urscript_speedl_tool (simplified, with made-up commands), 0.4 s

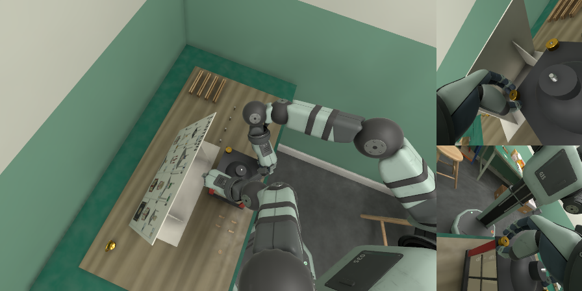R 209 686 224, 4 100 -6, 47 -7 -88, 25, tips 13 20 105, 20 58 106, 5 58 105, -8 34 55. L 48 687 156, -6 100 4, 85 7 -53, 25, tips 13 -20 105, 20 -58 106, 6 -58 105, -8 -34 55. Base. Camera 880, 8 92 38, 100 -8 0

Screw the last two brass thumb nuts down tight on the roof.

right: speedl(in_tool([-0.003, 0.001, -0.001, 0.00, 0.00, 0.00]), a=5)
right: rq_move(176)
right: set_thumb([0.000, 0.000, 0.000])
right: set_index([0.000, 0.000, 0.000])
right: set_middle([0.000, 0.000, 0.000])
right: set_ring([0.000, 0.000, 0.000])
left: speedl(in_tool([-0.001, -0.004, 0.002, 0.00, 0.00, 0.00]), a=5)
left: rq_move(173)
left: set_thumb([0.000, 0.000, 0.000])
left: set_index([0.000, 0.000, 0.000])
left: set_middle([0.000, 0.000, 0.000])
left: set_ring([0.000, 0.000, 0.000])
set_base([0.000, 0.000, 0.000])
